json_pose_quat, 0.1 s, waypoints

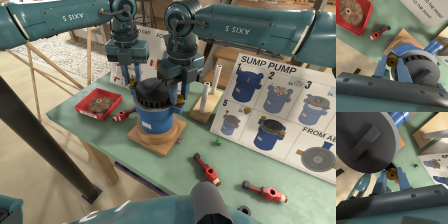R 469 57 213, 0 0 -100, 70 -71 0, 27. L 522 215 214, -1 0 -100, 10 -99 -1, 27. Base. Head 11 46. Camera 108 16 523, 68 14 -72, 20 -98 0
{"right": {"position": [0.469, 0.057, 0.213], "rotation": [0.001, 0.925, 0.380, 0.001], "gripper": 0.027}, "left": {"position": [0.522, 0.215, 0.214], "rotation": [0.002, -0.999, -0.053, 0.005], "gripper": 0.027}, "base": [0.000, 0.000, 0.000], "head": [0.200, 0.798]}

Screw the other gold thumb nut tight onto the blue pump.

{"right": {"position": [0.468, 0.058, 0.212], "rotation": [0.001, 0.988, 0.152, 0.000], "gripper": 0.000}, "left": {"position": [0.522, 0.213, 0.213], "rotation": [-0.001, -0.983, 0.185, 0.004], "gripper": 0.000}, "base": [0.000, -0.001, 0.000], "head": [0.190, 0.795]}
